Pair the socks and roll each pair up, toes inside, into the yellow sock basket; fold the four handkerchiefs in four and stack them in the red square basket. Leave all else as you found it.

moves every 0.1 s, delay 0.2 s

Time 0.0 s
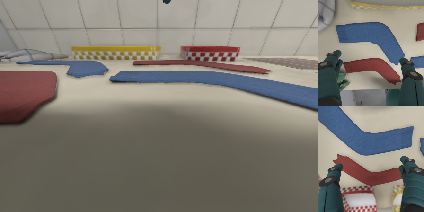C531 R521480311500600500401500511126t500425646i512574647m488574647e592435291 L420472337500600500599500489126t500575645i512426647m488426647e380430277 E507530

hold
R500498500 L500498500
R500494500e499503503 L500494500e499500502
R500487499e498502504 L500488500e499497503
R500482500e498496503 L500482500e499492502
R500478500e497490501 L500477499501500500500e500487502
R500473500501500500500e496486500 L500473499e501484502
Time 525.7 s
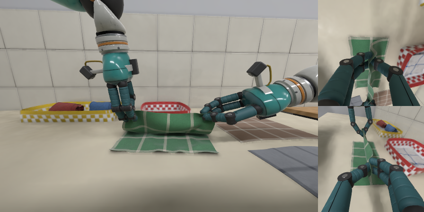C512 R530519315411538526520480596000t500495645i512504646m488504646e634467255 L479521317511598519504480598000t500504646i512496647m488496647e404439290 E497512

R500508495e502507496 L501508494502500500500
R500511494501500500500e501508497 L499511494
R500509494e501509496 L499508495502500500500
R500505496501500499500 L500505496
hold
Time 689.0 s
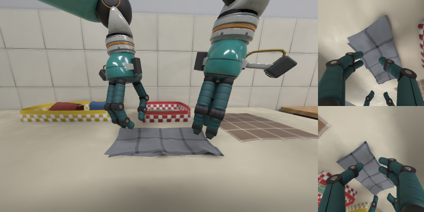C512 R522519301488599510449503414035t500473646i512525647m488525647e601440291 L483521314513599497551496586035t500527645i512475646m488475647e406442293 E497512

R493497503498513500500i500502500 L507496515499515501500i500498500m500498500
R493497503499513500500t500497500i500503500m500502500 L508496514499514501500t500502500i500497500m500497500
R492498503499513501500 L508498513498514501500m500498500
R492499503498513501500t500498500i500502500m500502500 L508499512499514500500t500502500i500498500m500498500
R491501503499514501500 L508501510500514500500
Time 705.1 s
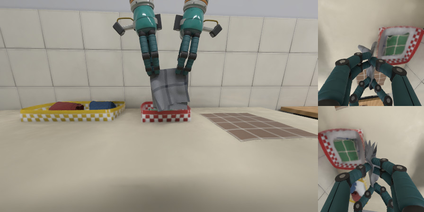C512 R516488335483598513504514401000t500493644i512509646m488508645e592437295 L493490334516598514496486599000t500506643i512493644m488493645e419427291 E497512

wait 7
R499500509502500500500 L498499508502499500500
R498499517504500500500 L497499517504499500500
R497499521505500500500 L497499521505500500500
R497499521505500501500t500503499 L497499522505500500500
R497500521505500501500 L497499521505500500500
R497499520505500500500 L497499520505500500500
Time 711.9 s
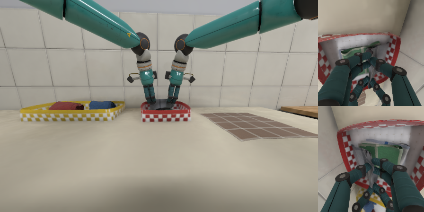C512 R512518377482592534504536407000t500493644i512509646m488508645e577457307 L489520376515592536495464593000t500506643i512493644m488493645e430450302 E497512

R501508492497500500500 L501508493496500500500
R501508493497500499500 L501508493497500500500
R501508493496500499500 L500507493497500500500
L500505495
R500502498 L500502499499500500500
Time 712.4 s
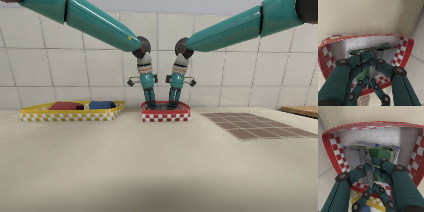C512 R512523373483594529504530405000t500493644i512509646m488508645e578458307 L490524372515594530495470595000t500506643i512493644m488493645e430452303 E497512

L500500500
hold
hold
R501500498498500500500 L500500498498500500500
R501501496496500500500 L501501496496500500500
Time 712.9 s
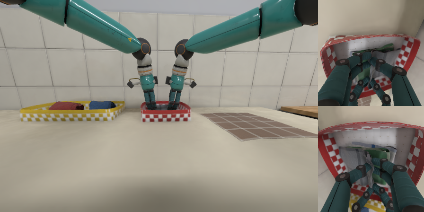C512 R512524371483595526504528404000t500493644i512509646m488508645e578459307 L490526370515595528495472596000t500506643i512493644m488493645e430453303 E497512

R501501495496500500500 L501501495495500500500
R501501495495500500500 L501501494495500500500
R501501494495500500500 L501501494496500499500
R501501494495500500500 L501502495496500499500
R501501495496500499500 L500501495495500500500
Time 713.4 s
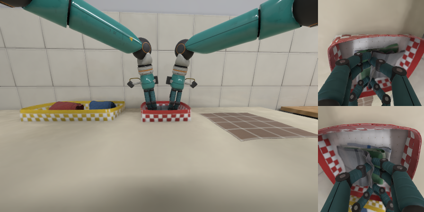C512 R513524369483597520504521402000t500493644i512509646m488508645e577460307 L491526368515597521495479598000t500506643i512493644m488493645e431454303 E497512

R501501495496500500500 L501501495495500500500
R501501497497500500500 L501501497497500500500
R501500499
hold
hold
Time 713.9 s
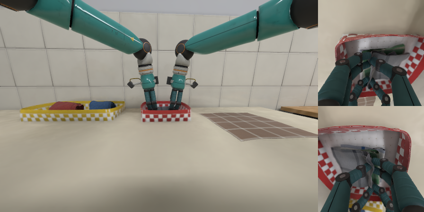C512 R513525366483598513504514401000t500493644i512509646m488508645e577460307 L491527365515598515495486599000t500506643i512493644m488493645e432455303 E497512

hold
R500497506504500500500 L499496506504500500500
R499493512508500500500e501493499 L499493512508500500500e499491498
R499490515509500500500e501491498 L499491514509500501500
R500489515509500501500 L499489515509500501500
R500488516509500501500 L500487516509500500500
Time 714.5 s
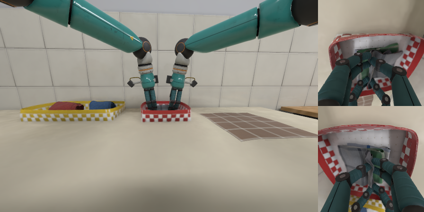C512 R513523370483596520504521402000t500493644i512509646m488508645e577459307 L491525369515596522495479598000t500506643i512493644m488493645e432453303 E497512

R500485517509500500500 L499484517509500500500
R499482518509500500500 L499482517509500500500
R499481518508500501500 L499481518508500500500
R499481518508500501500 L499481518508500501500
R499481518508500500500 L500481518509500501500
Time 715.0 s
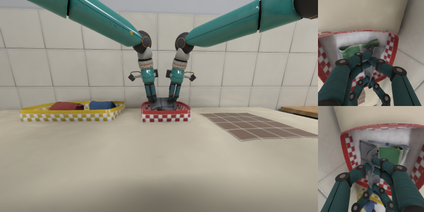C512 R513515379483592535504537407000t500493644i512509646m488508645e577456307 L490517378515592537495463593000t500506643i512493644m488493645e433450302 E497512

R500482518508500500500 L500481517509500500500
R499482517508500500500 L499482516508500500500
R499483516508500500500 L499483515507500500500
R499484514508500501500 L499484515507500500500
R500485513508500501500e500493500 L499484513508500500500
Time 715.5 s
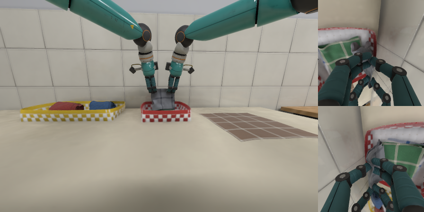C512 R512505389482586548504550413000t500493644i512509646m488508645e575454307 L490507388514585550496450587000t500506643i512493644m488493645e435447302 E497512

R500486512507500500500 L500486512507500500500
R500491507504500500500 L499491507504500500500
hold
L500500500
hold
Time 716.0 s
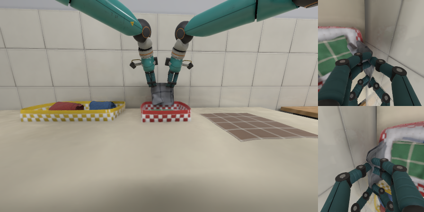C512 R512498394481580557504559419000t500493644i512509646m488508645e574451307 L490500393514580558496441581000t500506643i512493644m488493645e436445301 E497512

hold
hold
hold
hold
hold
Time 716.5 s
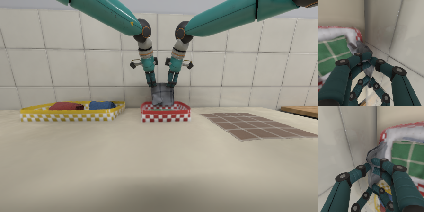C512 R512499394481580557504559419000t500493644i512509646m488508645e574451306 L490500393514580559496441581000t500506643i512493644m488493645e435445301 E497512

hold
hold
hold
hold
hold
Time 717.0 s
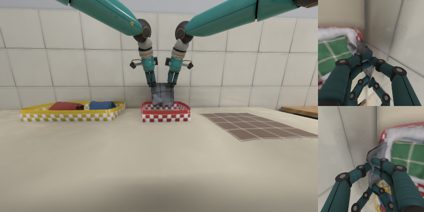C512 R512499394481580557504559419000t500493644i512509646m488508645e574451306 L490500393514580558496441581000t500506643i512493644m488493645e435445301 E497512

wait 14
R500504502 L500504502
R500509503 L500508503
R500511503 L500511503
R500509501 L500509501
R500507498499500500500 L500507498499500500500
R500505495498500500500 L500505495498500500500
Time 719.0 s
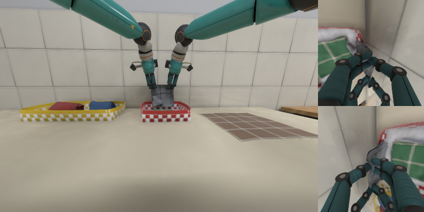C512 R512501395481580557504559419000t500493644i512509646m488508645e573453307 L490503394514580558496442581000t500506643i512493644m488493645e436447302 E497512

R501504492497500500500 L500504492497500500500
R501504491496500500500 L500504491496500500500
R501503491496500500500 L501503490496500500500
R501503490496500499500 L500504490496500500500
R501504490497500499500 L500504490496500500500
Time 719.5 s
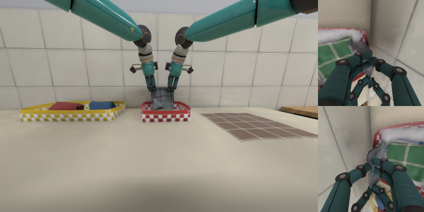C512 R512504392481582554504555417000t500493644i512509646m488508645e574454307 L490506391514582555496445583000t500506643i512493644m488493645e435447302 E497512

R500504491497500500500 L500504491497500500500
R501504491496500500500 L500504491497500500500
R501504490496500500500 L500504491496500500500
R501504490496500500500 L501504491496500500500
R501504491497501500500 L501504491497500500500
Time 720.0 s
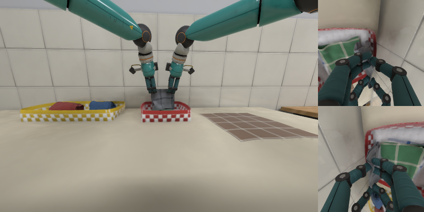C512 R512506387482586548504550413000t500493644i512509646m488508645e576454306 L490508386514586550496450587000t500506643i512493644m488493645e433447302 E497512

R500502495498500500500 L500502494498500500500
R500501498
hold
hold
hold
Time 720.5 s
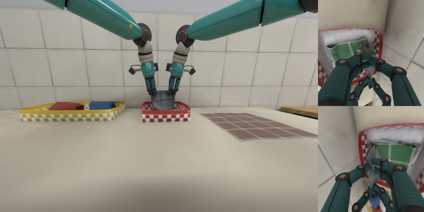C512 R513508383482588544504546411000t500493644i512509646m488508645e577454306 L490510382514588546496454589000t500506643i512493644m488493645e433446302 E497512

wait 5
R500500495498500500500e500495500 L500500494498500500500
R501501489495500499500 L501501488495500499500
R501500486494500499500 L500501486494500499500
R501500486495500500500 L500500487495500500500
R501502487495501500500 L501502487495500500500
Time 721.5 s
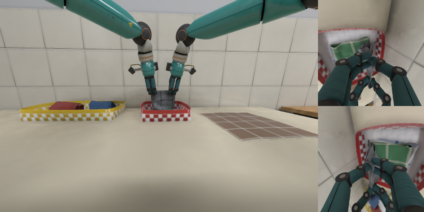C512 R513508381482589541504543410000t500493644i512509646m488508645e577452306 L490510380514589543496457590000t500506643i512493644m488493645e432446301 E497512

R501503488494501500500 L501503487494500500500
R500505489494500500500 L500505488494500500500
R501507489495500500500 L500507489495500500500e499498499
R501508490495500499500 L500509490495500500500
R501509490495500499500 L501509491495500500500
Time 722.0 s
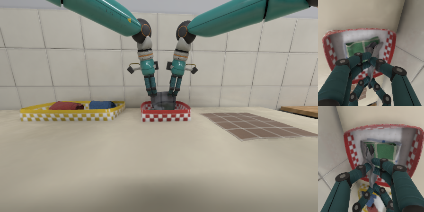C512 R513509374482593532504533406000t500493644i512509646m488508645e579452306 L491511373514593534496467594000t500506643i512493644m488493645e430445301 E497512

R500510490495500500500 L500510491495500500500
R501509491496500500500 L500508491496500499500
L500505494497500499500
R500502498499500500500 L500502498
hold
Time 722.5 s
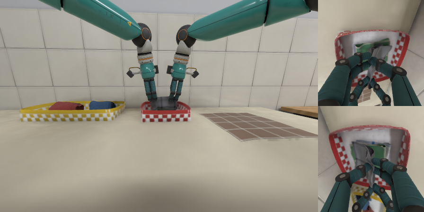C512 R513514368483596524504525403000t500493644i512509646m488508645e579454306 L491516368515595526496475597000t500506643i512493644m488493645e430447301 E497512

hold
R500499500 L500499500
R500493498499500500500 L500493497499500500500
R501486495497500500500 L500487495498500500500
R501483494497500500500 L500483494497500500500
R501483494497500500500 L501483494497500500500
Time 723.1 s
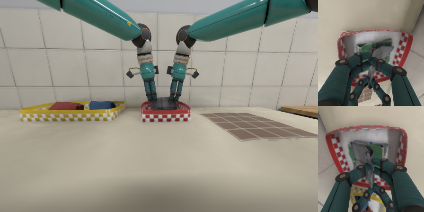C512 R513514368483596523504524403000t500493644i512509646m488508645e579454305 L491515367515596524495476597000t500506643i512493644m488493645e430446301 E497512

R501484495497500500500 L501484494496500500500
R501485494496500500500 L500485494496500500500
R500488494496500499500 L500488494496500500500
R500489494496500499500e495492500 L500489494496500500500
R500490494495500500500e498493498 L501490494496500500500
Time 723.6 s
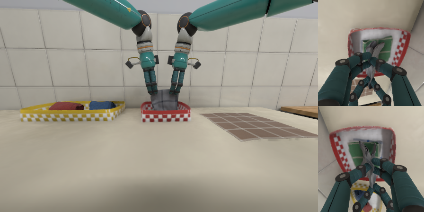C512 R514505364483597517504518402000t500493644i512509646m488508645e579450305 L491507363515597518496482598000t500506643i512493644m488493645e430443300 E497512

R501491494495500500500 L501491493495500500500
R501493493495500500500 L500492493495500500500
R500492494496500500500 L500492494496500500500
R500495496497500500500 L500496496497500500500
hold
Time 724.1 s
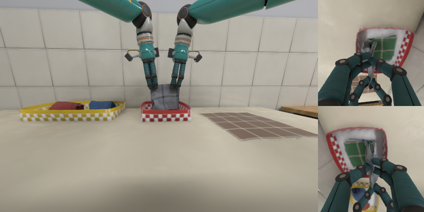C512 R514500361483598509504510401000t500493644i512509646m488508645e578447305 L492501360516598510495490599000t500506643i512493644m488493645e431441300 E497512

Lt500493497
hold
hold
hold
hold
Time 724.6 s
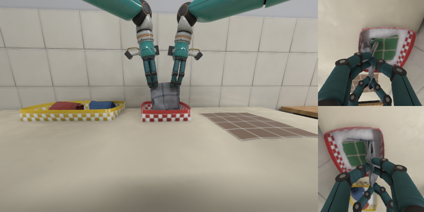C512 R514498359483598506504507400000t500493644i512509646m488508645e577447305 L492500358516598508495493600000t500506643i512493644m488493645e432441300 E497512

hold
hold
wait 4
R501502497498500499500 L500501497498500500500
R501503494496500499500 L500503494496500500500
R500505494496500500500 L500505494496500500500
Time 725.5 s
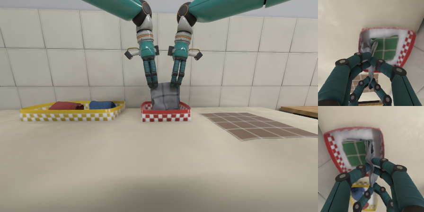C512 R514498359483598506504507400000t500493644i512509646m488508645e577447305 L492500358516598508495493600000t500506643i512493645m488493645e432441300 E497512

R500506495497500500500 L500505496497500500500
R500507498497500500500 L500506499497500500500
R500507502 L500507502
R500507507 L499507506
R500506510 L499506510
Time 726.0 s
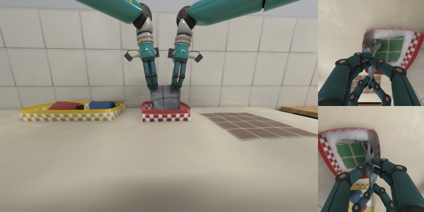C512 R514501357484599500504501400000t500493644i512509646m488508645e577448305 L492503356516599501495499600000t500506643i512493645m488493645e432443301 E497512

R500504512 L499504512
R500503513 L500503513
R499503513 L499503514
R500504512 L499504513
R500506512 L499506512501500500500
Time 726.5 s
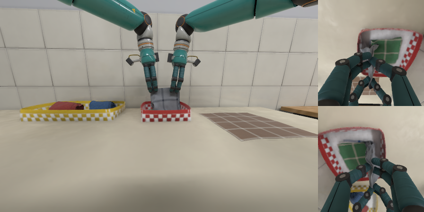C512 R514504362484599499504500400000t500493644i512509646m488508645e573451307 L491505361516599501495500600000t500506643i512493645m488493645e437446302 E497512

R500508512501500500500 L500507511
R499509511502500500500 L500508512502499500500
R500509511502500500500 L499509512
R500509511502500500500 L499510511502500500500
R500508511502500500500e492503501 L500509510502500500500
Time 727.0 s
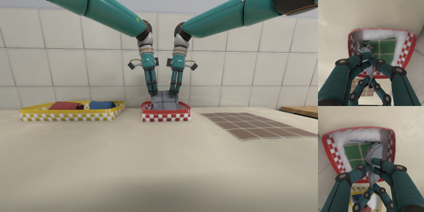C512 R513507369484599501505501400000t500493644i512509646m488508645e567454308 L491509368516599502495499600000t500506643i512493645m488493645e443451303 E497512

R500505507e495501500 L500505507
R500502502e498498500
Re500499500
hold
hold
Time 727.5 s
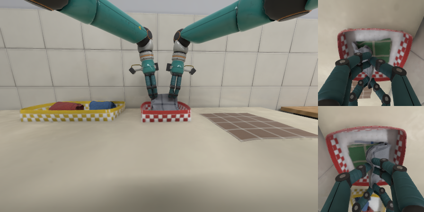C512 R513511373484599503505503400000t500493644i512509646m488508645e564456309 L491513372516599504495497600000t500506643i512493645m488493645e448455303 E497512

hold
hold
hold
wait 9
R500492495 L500492495
R500485491 L500485490
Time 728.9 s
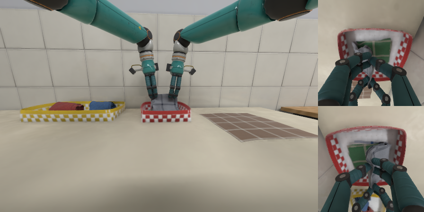C512 R513511373484599503504504400000t500493644i512509646m488508645e564456309 L491513372516599504495497600000t500506643i512493645m488493645e448455303 E497512

R501480489 L500481488
R501482488 L500482488
R501482489 L500482489
R500482489 L500482489
R500483488 L500484488
